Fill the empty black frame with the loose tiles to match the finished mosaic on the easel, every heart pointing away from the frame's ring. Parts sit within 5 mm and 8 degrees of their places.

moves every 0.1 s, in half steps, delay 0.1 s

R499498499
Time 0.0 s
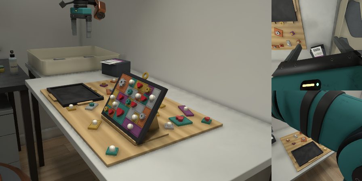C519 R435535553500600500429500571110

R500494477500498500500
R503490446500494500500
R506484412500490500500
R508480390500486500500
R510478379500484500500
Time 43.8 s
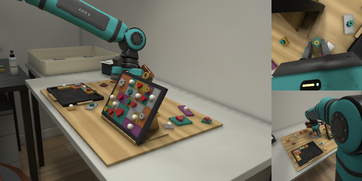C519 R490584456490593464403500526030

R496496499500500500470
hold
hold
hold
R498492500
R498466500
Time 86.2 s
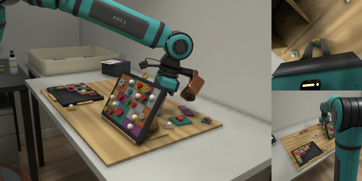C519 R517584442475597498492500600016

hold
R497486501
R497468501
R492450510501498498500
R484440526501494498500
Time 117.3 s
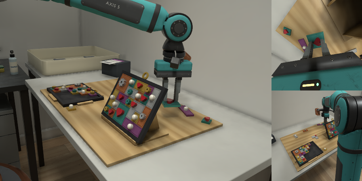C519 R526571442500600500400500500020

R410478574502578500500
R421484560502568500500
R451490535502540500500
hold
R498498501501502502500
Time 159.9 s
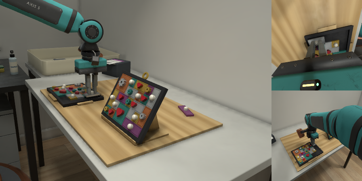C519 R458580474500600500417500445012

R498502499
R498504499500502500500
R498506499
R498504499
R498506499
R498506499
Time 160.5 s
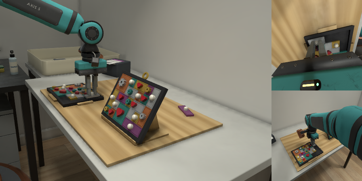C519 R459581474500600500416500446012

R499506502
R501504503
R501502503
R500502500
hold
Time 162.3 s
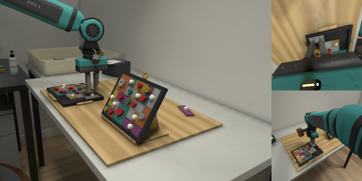C519 R460575475500600500416500446017

R585452531500506500500
R601466538500506500500
R607478540500506500500
R608486542500506500500
R608494541501506498500
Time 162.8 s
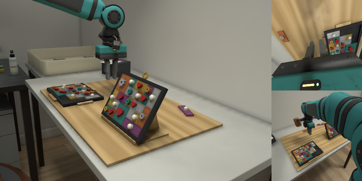C519 R482567483500600500414500449017

R608500541501506498500
R606508539
R600520539500504500500
R588532534501506498500
R562542524
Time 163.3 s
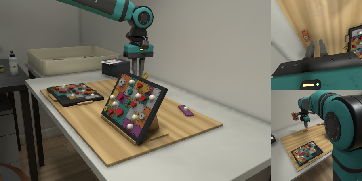C519 R507569492499600500412499453017

R537542515
R514530507
R503516504
hold
R498500499
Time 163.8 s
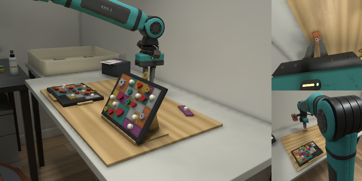C519 R514577495500600501411500455017

hold
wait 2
R496506500498502499512
R496518500
R497526501
R497528501
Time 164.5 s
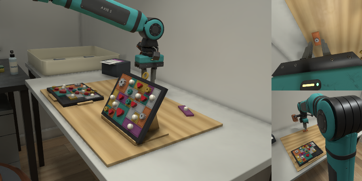C519 R514579495500600500411500455029

R497522501
R497516501
hold
hold
hold
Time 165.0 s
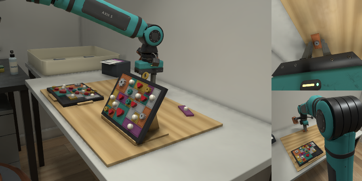C519 R514584495500600500411500455029

R498498499500500500470
hold
hold
hold
R497494501
R497478501
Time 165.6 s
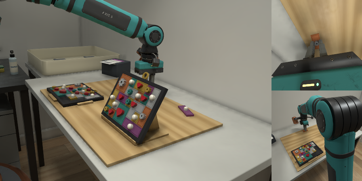C519 R514584495500600500411500455015

R494458499
R481440493500512500500
R461434485500526500500
R433440472500544500500
R410450462500556500500
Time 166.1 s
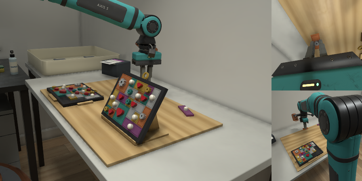C519 R508573492500600500405500469015

R395462455500564500500
R390470453500566500500
R388480454500566500500
R386484452500566502500
R386490453500566502500
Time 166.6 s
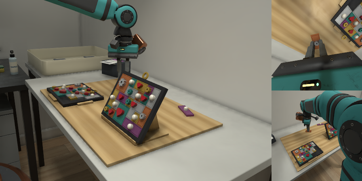C519 R483566482501600500402501522015

R387494452500566500500
R386500453500566500500
R387506454500564500500
R394516455500562500500
R405526460498558501500
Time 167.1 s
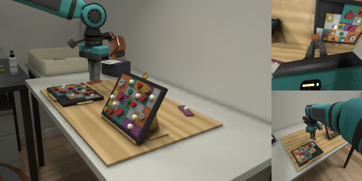C519 R457568471501600501427500569015

R430536470499544501500
R456542481499530502500
R480540490
R491532496500506500500
R497522498
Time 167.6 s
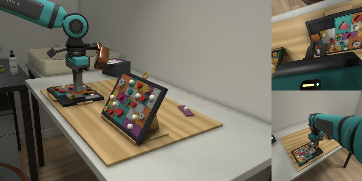C519 R447577466500600500445500584015

R498516499
R500512500
R498510499
R498504499
hold
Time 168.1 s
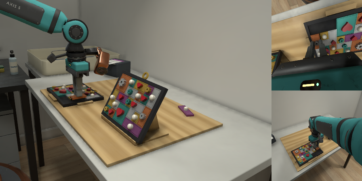C519 R447580466500600500445500584015

hold
R497502501
R496506499
R497510498
R498510499
R502508501
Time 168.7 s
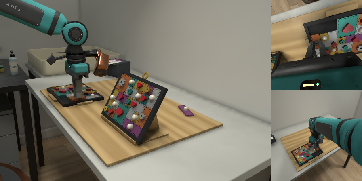C519 R447582466500600500445500584015

R503504502
R503502502
hold
R498500499
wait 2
R498500499500500500510
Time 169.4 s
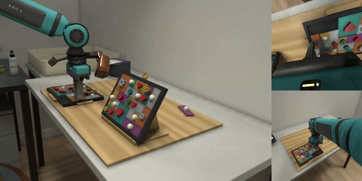C519 R447583467500600500445500584015

R498500499500500500504
hold
hold
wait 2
R498478499
R502458501
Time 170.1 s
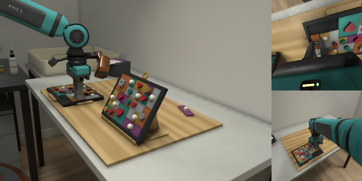C519 R447583467500600500445500584019

R517442507501502498500
R538444515500506500500
R570452521500510500500
R591460524500510500500
R606470522500512500500
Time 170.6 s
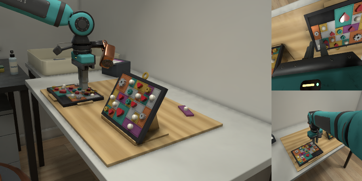C519 R456571470500600500449500586019

R610476518500512500500
R611482510500512500500
R614486504501512498500
R614488498501512498500
R613492492500512500500
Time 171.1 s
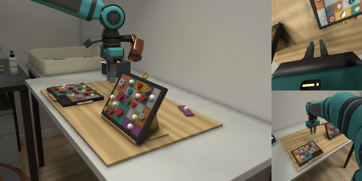C519 R483567473500600500457500590019

R611494487500512500500
R611496481500512500500
R610496475499512497500
R609498470499512497500
R607502465499512497500
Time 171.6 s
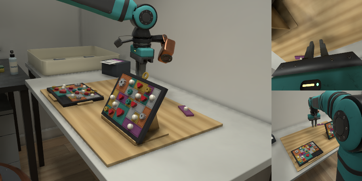C519 R510566469500600500467500594019

R605506458501514498500
R601510453501514498500
R599512448500512500500
R589520445498510499500
R580526446498510500500
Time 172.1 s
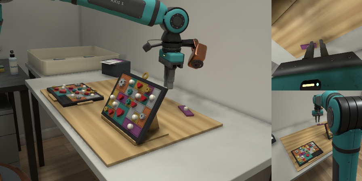C519 R535569458500600501477499597019

R558534456500508498500
R536536469500506498500
R515528485
R503514494
hold
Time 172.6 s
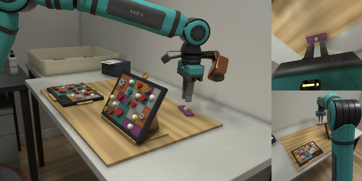C519 R546577450500600500482500598019

hold
hold
R498506500500500500508
R498516500
R500526500
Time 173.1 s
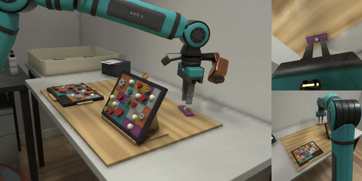C519 R546579450500600500482500598027

R500528500
R498524500
R496518499
hold
R498500502
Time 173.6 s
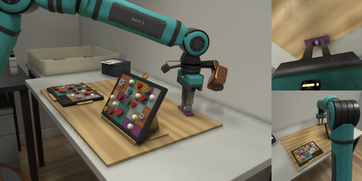C519 R546584450500600500482500598027

hold
hold
hold
R498496500500500500472
hold
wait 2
